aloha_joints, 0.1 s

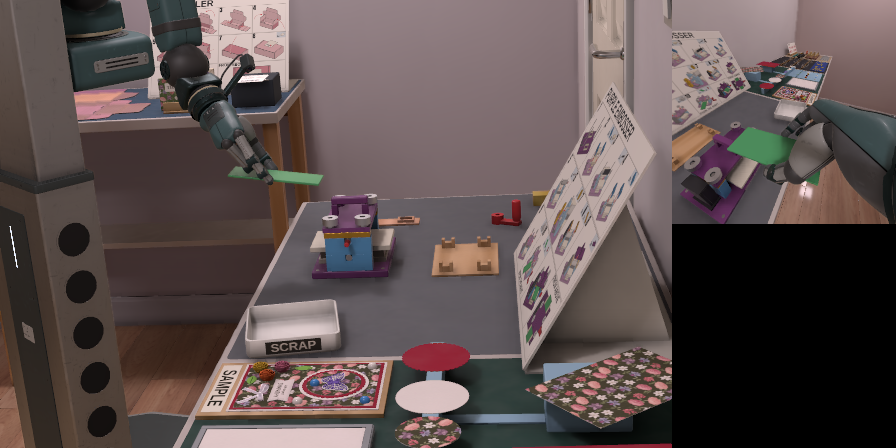R joints 95 45 123 -39 51, 45 -552 156, 43 -43 -80, -69 -72 1, 33, tips 14 14 124, 15 79 125, 7 46 62. Torso joints 755. Base. Camera -937 -1932 591, 60 74 -30, 76 -64 -8
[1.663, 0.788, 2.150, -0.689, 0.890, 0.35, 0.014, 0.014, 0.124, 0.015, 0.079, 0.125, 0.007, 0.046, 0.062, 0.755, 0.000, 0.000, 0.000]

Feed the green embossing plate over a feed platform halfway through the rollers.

[1.665, 0.868, 2.117, -0.737, 0.888, 0.19, 0.015, 0.029, 0.122, 0.016, 0.064, 0.123, 0.007, 0.046, 0.062, 0.755, 0.000, 0.000, 0.000]
